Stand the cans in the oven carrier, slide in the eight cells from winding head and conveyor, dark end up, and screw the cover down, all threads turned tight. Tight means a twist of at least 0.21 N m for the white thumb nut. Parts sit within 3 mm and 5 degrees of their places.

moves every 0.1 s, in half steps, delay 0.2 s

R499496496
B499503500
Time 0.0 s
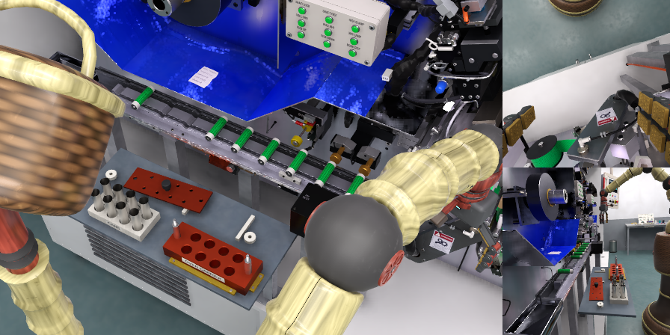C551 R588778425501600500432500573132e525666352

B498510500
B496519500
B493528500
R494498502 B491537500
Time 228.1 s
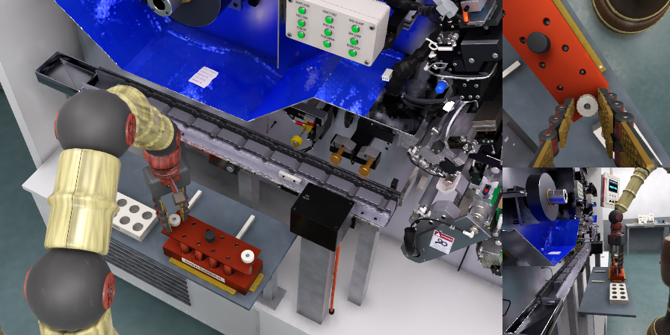C551 R448830480500600499424499436034e441681412

R499496498503382501500
R499496496503382501500
R499496496500380500500
R499496496500380500500
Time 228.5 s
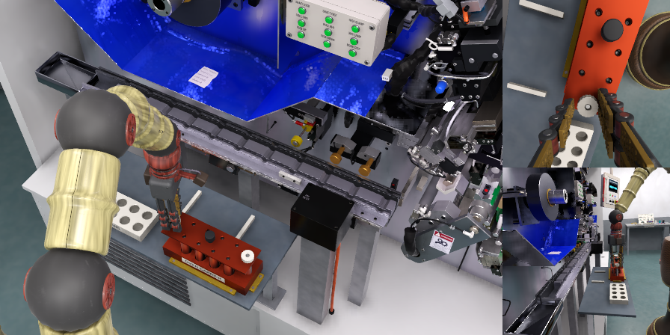C551 R448830480500600500502500400034e441681411

R499496498501382502500
R499496498501382502500
R500496496500390500466
R500498496502430499500
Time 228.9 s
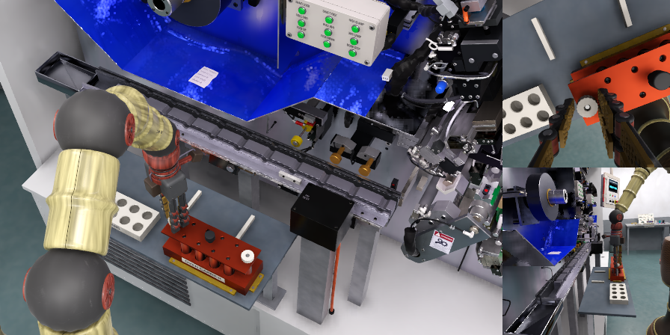C551 R448830480500600500580500440034e441681411

hold
hold
R499494498500500500500
hold
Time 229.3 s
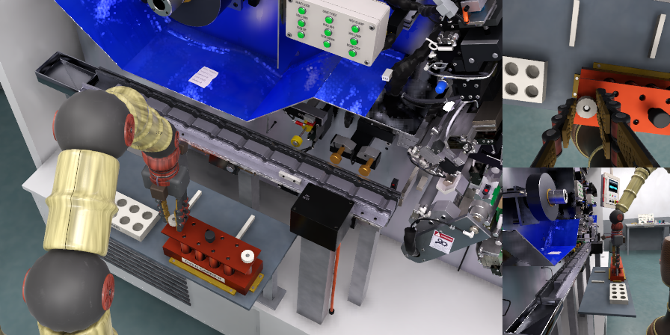C551 R448830479501600500594499467027e441681411

R499494498500508500500
R499494498500550500500
R499496498500594500500
R499496498500616500500
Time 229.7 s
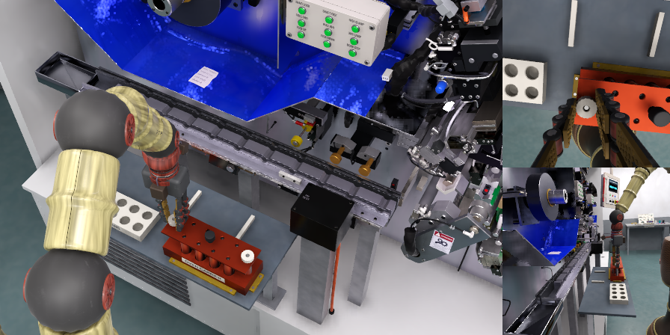C551 R448830479501600500588499453027e441681411

R499496498500620500500
R499496498499620498500
R497496499499620498500
R498496501500620500500
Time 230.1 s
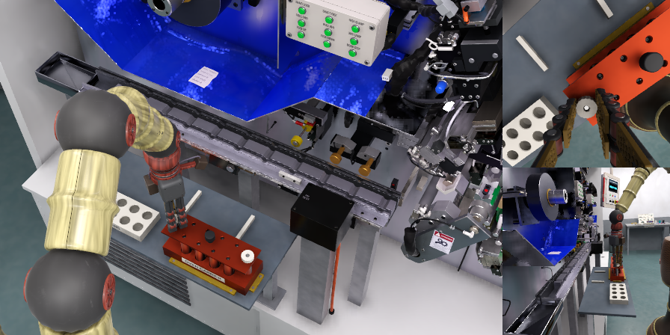C551 R448830479500600500520500402027e441681411

R498496501500614500500
R498496501500588500500
R498496501500558500500
R498496501501544502500
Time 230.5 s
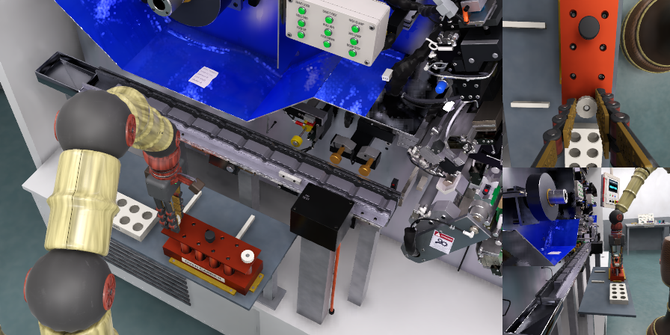C551 R448830479501600499444500417027e441681412

R498496501503540501500
R498496501502540499500
R499496503500546500500
R500496500502574499500
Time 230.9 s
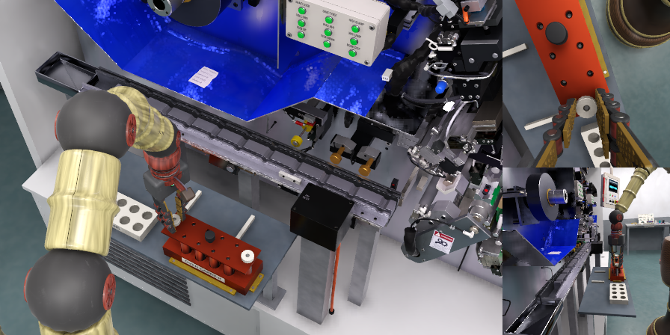C551 R448830479500600499421500438027e441681412

R500496500502602499500
R500496500502616499500
R500496500502620499500
R500496500501620497500
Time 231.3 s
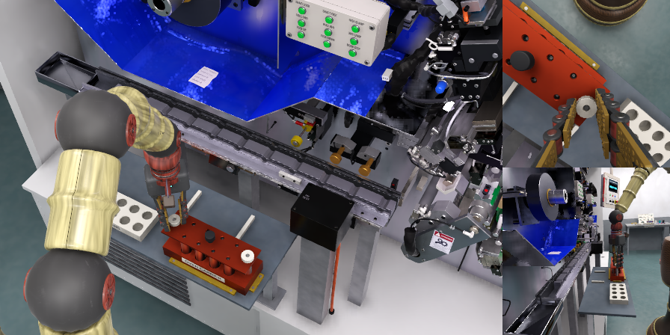C551 R448830479499600499400499502027e441681412

R500496500501620497500
R500496500501620497500
R502496499499620498500
R502496499499620498500
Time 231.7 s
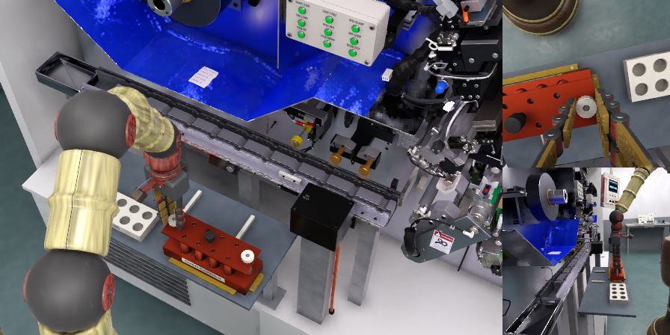C551 R448830479499600500439500579027e441681411

R502496499499620498500
R502496499499620498500
R502496499499622498500
R501496497499620498500
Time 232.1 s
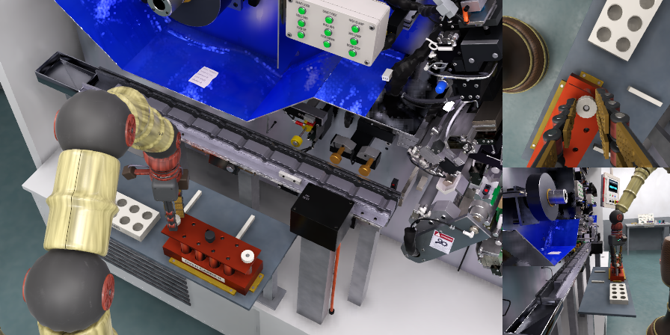C551 R448830479499600500524500597027e441681411

R501496497499620498500
R501496497499620498500
R501496497499610498500
R499496498501570497500
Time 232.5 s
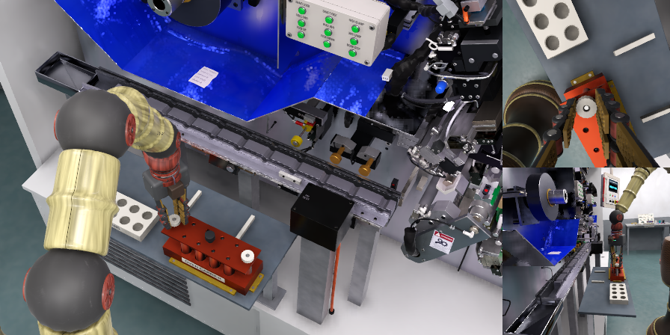C551 R448830479500600500591500541027e441681411

hold
hold
R501496497500500500500
hold
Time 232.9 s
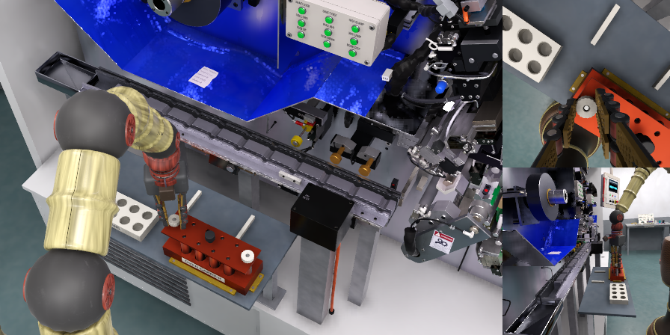C551 R448830479500600500599500511027e441681411

hold
R499496498500500500510
R499494498500500500507
hold
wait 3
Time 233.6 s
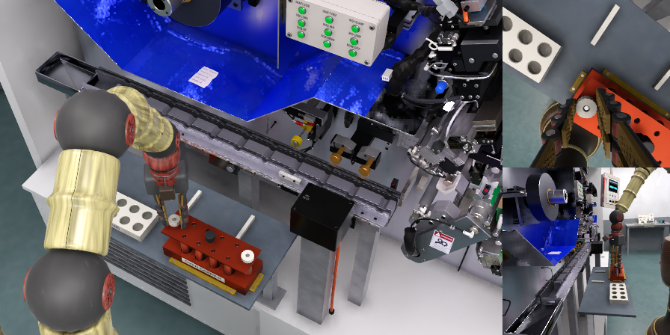C551 R448830480500600500599500511035e441681411

R500498496500492500500
R500498496500450500500
R500496496500406500500
R501496497500386500500
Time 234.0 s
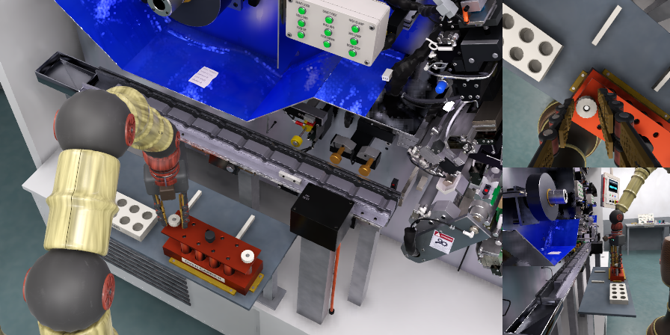C551 R448830479500600500596500527034e441681411

R501496497501382502500
R501496497501380502500
R500496496501380502500
R500496496500382500500
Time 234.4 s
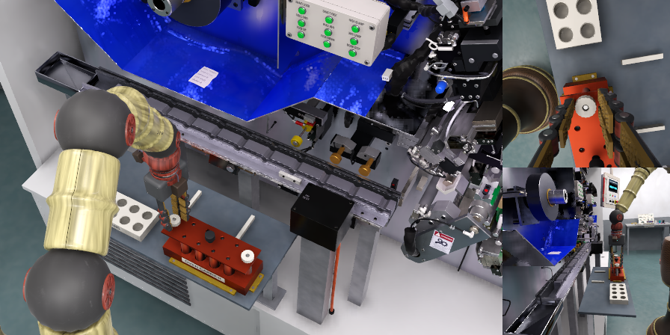C551 R448830479500600500541500591034e441681411

R501496497500382500500
R499496498501380502500
R499498498501380502500
R501498497501382502500
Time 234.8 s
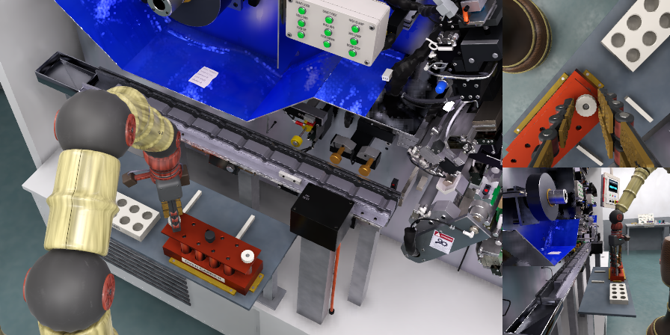C551 R448830479500600500454500589034e441681411

R501496497500382500500
R502496499500382500500
R500496500501382502500
R499496498501380502500
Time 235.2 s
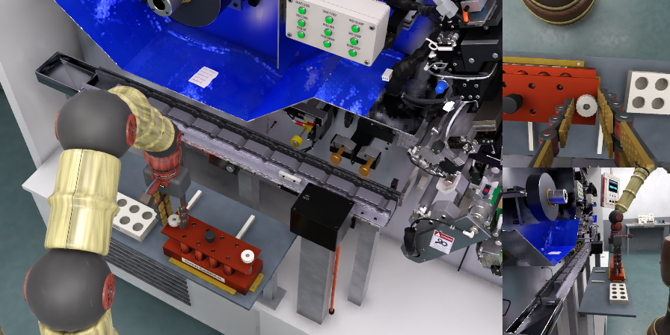C551 R448830479500600499402500520034e441681412

R499496498501380502500
R499496498500382500500
R499496498502382499500
R499496496503382501500
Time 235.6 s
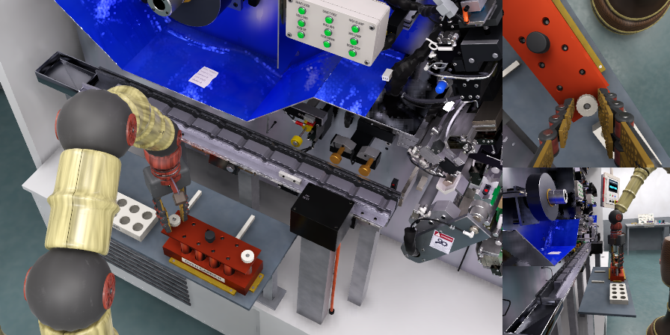C551 R448830480500600499423499436034e441681412

R499496496501382502500
R499496498500380500500
R499498498500380500500
R499498498501382502500
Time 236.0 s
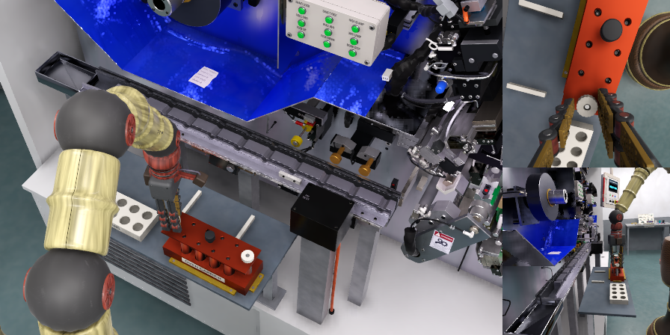C551 R448830480500600499503499400034e441681412

R499496496501382502500
R500496496501382502500
R500496496500390500466
R499496496500430500500
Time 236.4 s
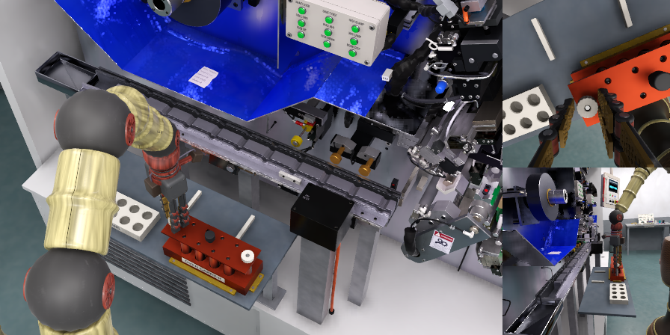C551 R448830480500600500580500439034e441681411

hold
hold
R501496497
hold
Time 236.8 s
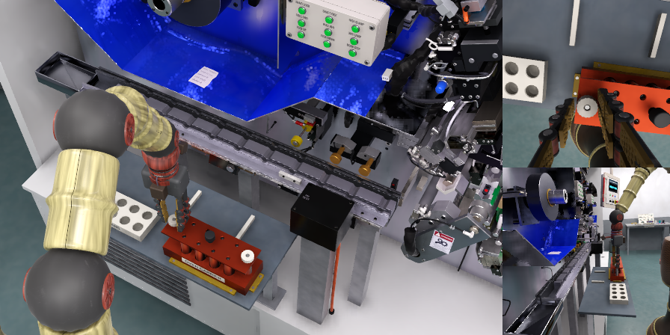C551 R448830479501600500594499467031e441681411

hold
hold
R499496498502508499500
R499496498502548499500
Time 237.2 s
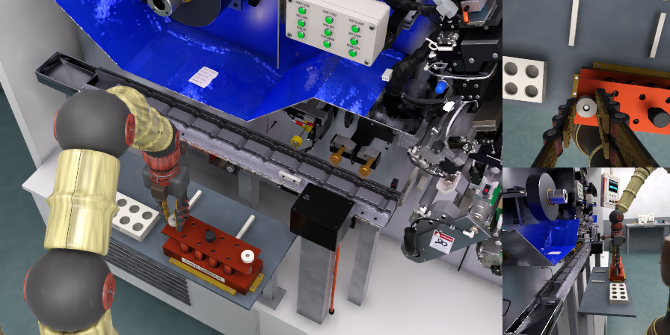C551 R448830479501600500594499466027e441681411

R499496498500594500500
R500496500500616500500
R500496500500620500500
R500496500499620498500
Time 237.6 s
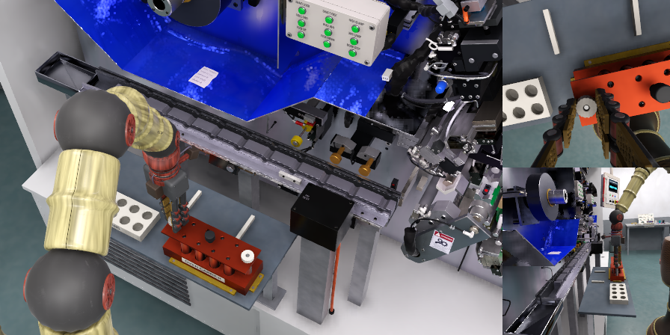C551 R448830479500600500560500420027e441681411

R500496500499620498500
R500496500499620498500
R500496500500620500500
R500496500500620500500
